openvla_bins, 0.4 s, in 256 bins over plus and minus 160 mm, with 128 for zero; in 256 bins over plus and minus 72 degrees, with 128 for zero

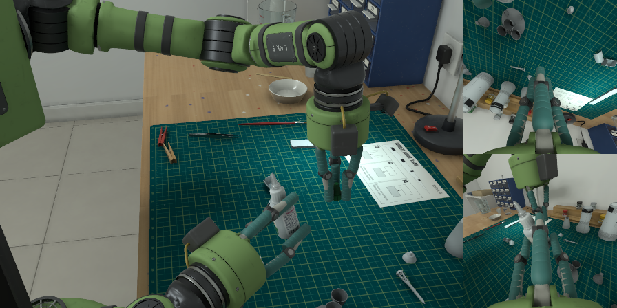R 75 82 633, 69 -47 55, 62 -1 -78, 42. L 157 54 714, 10 85 51, -84 -20 50, 15. Camera 623, -1 -82 -57

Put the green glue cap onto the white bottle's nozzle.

128 128 128 128 128 128 95 89 92 81 121 131 120 0
